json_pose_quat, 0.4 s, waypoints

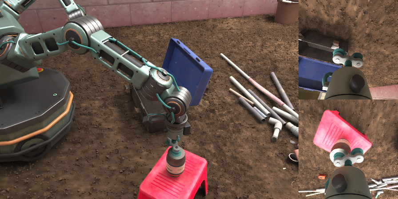R 383 -800 324, 0 -1 -100, 30 95 -1, 0. L 502 22 285, 32 -15 -94, 30 95 -5, 40. Camera 10 -1189 904, 47 66 -58, 82 -58 0
{"right": {"position": [0.383, -0.800, 0.324], "rotation": [0.000, -0.153, -0.988, 0.003], "gripper": 0.000}, "left": {"position": [0.502, 0.022, 0.285], "rotation": [0.170, 0.143, 0.974, -0.052], "gripper": 0.040}}

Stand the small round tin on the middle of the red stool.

{"right": {"position": [0.383, -0.800, 0.315], "rotation": [-0.001, -0.153, -0.988, -0.001]}}
